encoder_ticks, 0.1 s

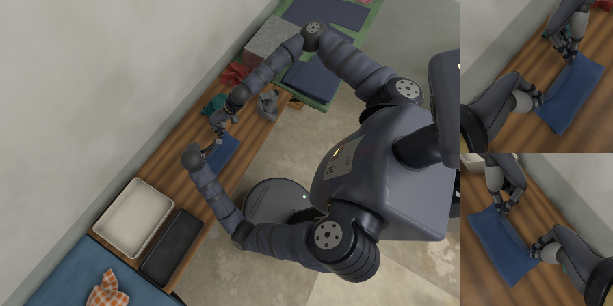R joints 87 27 -114 94 74 -40 53, 519 -26 58, -30 10 -95, 86 46 -22, 0, tips 17 43 126, 23 53 127, 3 46 125, -12 47 121, -28 49 110. L joints 26 13 -18 98 35 -95 3, 520 116 57, -30 -10 -95, -86 46 22, 0, tips 18 -42 125, 25 -52 126, 5 -41 122, -10 -43 56, -22 -41 51. Torso joints 715. Base. Camera 311 347 876, 14 -35 -92, -85 -52 7
3041,2361,757,3121,2887,1591,2651,0,17,43,126,23,53,127,3,46,125,-12,47,121,-28,49,110,2344,2193,1848,3158,2443,972,2078,0,18,-42,125,25,-52,126,5,-41,122,-10,-43,56,-22,-41,51,715,0,0,2048

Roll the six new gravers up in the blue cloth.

3024,2339,755,3080,2924,1580,2620,0,17,59,120,21,39,122,4,43,124,-12,47,121,-28,49,110,2353,2188,1836,3118,2435,975,2074,0,17,-57,119,21,-40,122,5,-40,122,-10,-42,56,-21,-41,51,715,0,0,2048
